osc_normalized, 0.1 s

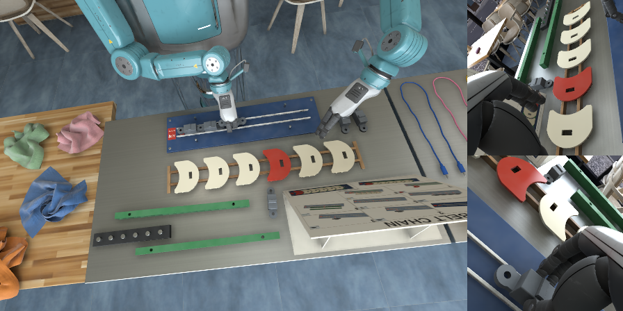R 342 90 47, -14 0 -99, 99 0 -14, 22, tips 15 27 124, 22 64 125, 4 65 125. L 452 384 153, 0 0 -100, -59 81 -1, 96, tips 15 12 123, 21 -106 124, 4 -106 125. Base. Camera 755 119 736, -38 -5 -93, 11 99 -10

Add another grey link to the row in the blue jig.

[-0.003, -0.005, -0.006, 0.000, -0.001, -0.006, 0.84, 0.000, 0.000, 0.000, 0.000, 0.000, 0.000, 0.000, 0.000, 0.000, 0.000, 0.000, 0.000, 0.000, 0.000, 0.000, -1.00, 0.000, 0.000, 0.000, 0.000, 0.000, 0.000, 0.000, 0.000, 0.000, 0.000, 0.000, 0.000]
